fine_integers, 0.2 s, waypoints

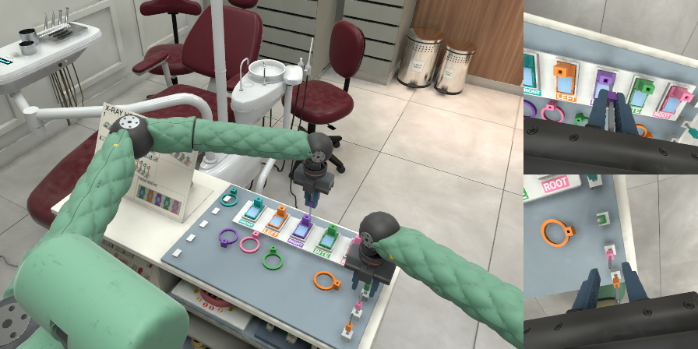R 622 -246 143, 0 0 -100, 1 -100 0, 34. L 850 -3 135, 1 -1 -100, 1 -100 1, 13. Base. Camera -75 -323 1055, 68 36 -64, 48 -88 1
62217,-24564,14322,-31389,-151,-62,3410,84986,-259,13526,31336,102,90,1307,0,0,0

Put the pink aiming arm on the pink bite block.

62229,-24610,14271,-31381,-150,-44,3410,85019,558,12924,31365,101,91,823,0,0,0
